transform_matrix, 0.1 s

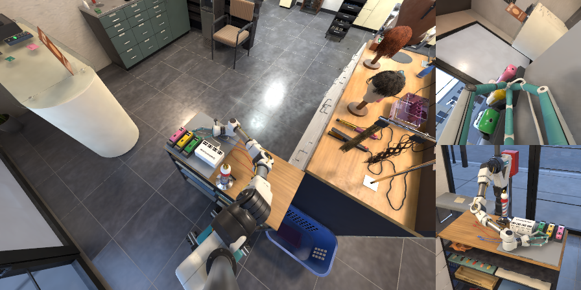R 669 -370 52, 64 77 -2, 2 -5 -100, 2, tips 0 -10 199, 3 6 197, -4 5 198. Base. Head -42 60. Camera 49 -64 1027, 37 -33 -87, -67 -74 -1
matrix: 0.769 0.022 0.638 0.669 -0.637 -0.050 0.769 -0.370 0.049 -0.998 -0.025 0.052; gripper: 0.002; thumb: 0.000 -0.010 0.199; index: 0.003 0.006 0.197; middle: -0.004 0.005 0.198
base: 0.000 0.000 0.000
head: -0.734 1.048

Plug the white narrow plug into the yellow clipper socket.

matrix: 0.774 0.026 0.633 0.668 -0.632 -0.040 0.774 -0.366 0.046 -0.999 -0.014 0.050; gripper: 0.024; thumb: 0.000 0.013 0.190; index: -0.017 -0.010 0.186; middle: 0.018 -0.011 0.185
head: -0.733 1.048
